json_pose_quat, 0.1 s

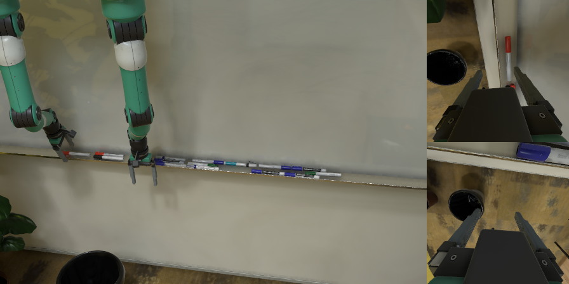R 151 -120 717, 0 0 -100, 0 -100 0, 80. L 235 240 782, 36 -1 -93, 93 -2 36, 73. Base. Camera -1264 -685 1910, 81 15 -56, 16 -99 -4
{"right": {"position": [0.151, -0.120, 0.717], "rotation": [0.000, -1.000, 0.000, 0.000], "gripper": 0.080}, "left": {"position": [0.235, 0.240, 0.782], "rotation": [0.132, 0.702, 0.687, 0.130], "gripper": 0.073}, "base": [0.000, 0.000, 0.000]}

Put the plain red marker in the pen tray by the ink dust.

{"left": {"position": [0.194, 0.240, 0.782], "rotation": [0.134, 0.702, 0.687, 0.133], "gripper": 0.080}}
